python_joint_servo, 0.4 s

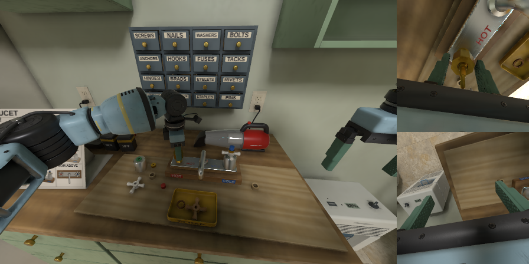R joints 140 58 -88 109 -68 108 -126, 425 -302 244, -1 0 -100, 0 100 0, 110. L joints 120 25 -90 79 94 -94 163, 574 140 102, 0 1 -100, -94 -33 0, 45. Torso joints 433. Base. Head 7 32. Camera 188 11 454, 84 10 -54, 12 -99 0
right.servo_j([2.443, 1.019, -1.535, 1.900, -1.186, 1.890, -2.196])
right.gripper.move(0.110)
left.servo_j([2.087, 0.443, -1.570, 1.375, 1.649, -1.636, 2.842])
left.gripper.move(0.045)
torso.move(0.433)
base.move(0.000, 0.000, 0.000)
head.move(0.125, 0.567)

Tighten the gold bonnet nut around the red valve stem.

left.servo_j([2.083, 0.442, -1.563, 1.378, 1.637, -1.642, 2.337])
left.gripper.move(0.007)
